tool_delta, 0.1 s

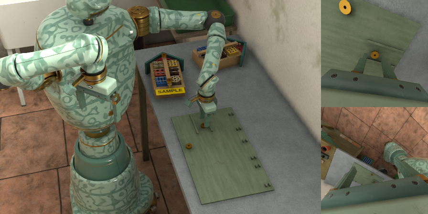R -189 806 885, 0 100 1, -87 -1 49, 110. L 160 1212 1264, 0 100 1, -30 -1 95, 41. Base. Camera 1262, -1 67 74, 100 2 0

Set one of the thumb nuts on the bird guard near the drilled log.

R500500500 L501500506 B500500500
